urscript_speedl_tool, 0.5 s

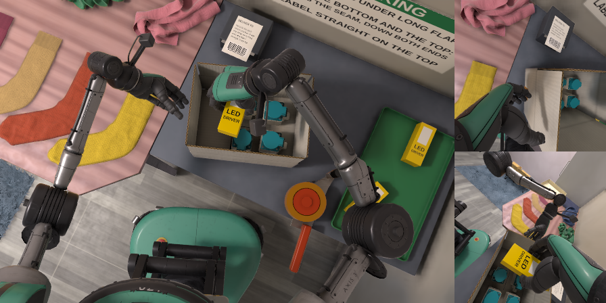R 7 892 202, 12 98 -16, -96 16 25, 41, tips 15 17 124, 21 74 126, 4 73 125, -13 72 122, -28 90 109. L -125 1024 233, 68 38 -63, -1 -85 -53, 80, tips 15 1 125, 21 -94 125, 4 -94 125, -13 -95 122, -27 -96 107. Base. Camera 1199, -1 99 12, 100 1 0

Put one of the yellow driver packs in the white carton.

speedl(in_tool([-0.039, 0.098, 0.175, 0.04, -0.06, -0.30]), a=5) # right
rq_move(185) # right
set_thumb([0.000, 0.000, 0.000]) # right
set_index([0.000, 0.000, 0.000]) # right
set_middle([0.000, 0.000, 0.000]) # right
set_ring([0.000, 0.000, 0.000]) # right
set_little([0.000, 0.000, 0.000]) # right
speedl(in_tool([0.000, 0.000, 0.000, 0.00, 0.00, 0.00]), a=5) # left
rq_move(42) # left
set_thumb([0.000, 0.000, 0.000]) # left
set_index([0.000, 0.000, 0.000]) # left
set_middle([0.000, 0.000, 0.000]) # left
set_ring([0.000, 0.000, 0.000]) # left
set_little([0.000, 0.000, 0.000]) # left
set_base([0.000, 0.000, 0.000])
